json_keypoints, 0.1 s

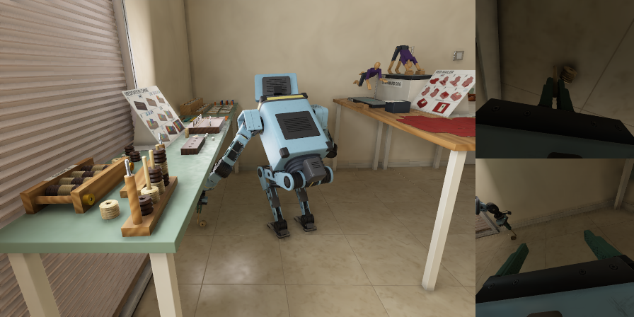R 500 -61 332, 36 90 -23, 93 -37 1, 110. L 284 625 119, 6 16 -98, -32 -93 -17, 9. Base. Camera -1490 835 1109, 91 -27 -32, -30 -95 -5
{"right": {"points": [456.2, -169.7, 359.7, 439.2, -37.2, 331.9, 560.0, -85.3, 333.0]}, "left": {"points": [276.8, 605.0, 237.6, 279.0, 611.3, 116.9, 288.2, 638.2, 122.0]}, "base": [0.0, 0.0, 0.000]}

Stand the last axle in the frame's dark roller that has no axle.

{"right": {"points": [456.2, -169.6, 359.8, 439.3, -37.0, 332.0, 560.0, -85.1, 333.1]}, "left": {"points": [273.8, 599.8, 237.6, 277.4, 610.2, 117.7, 283.8, 628.8, 121.2]}, "base": [-0.1, -0.1, 0.000]}
